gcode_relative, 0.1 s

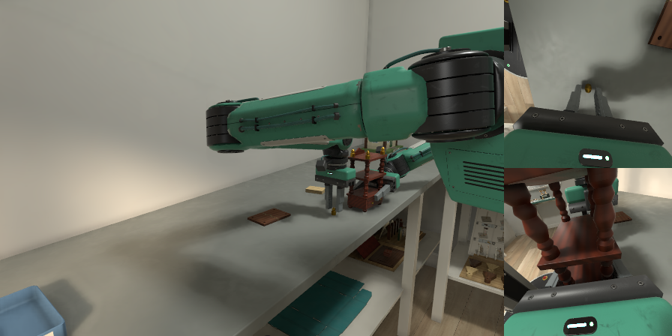R 467 -73 42, -17 95 -27, 98 17 0, 72. L 472 60 27, -1 0 -100, 99 17 -1, 26. Base. Camera -189 743 371, 83 -50 -23, -52 -85 -3

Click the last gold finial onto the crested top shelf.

T1 G91 G1 X0.0 Y0.0 Z0.0 A0.0 B0.0 C0.0 S61.7
T2 G91 G1 X-0.8 Y0.3 Z-0.4
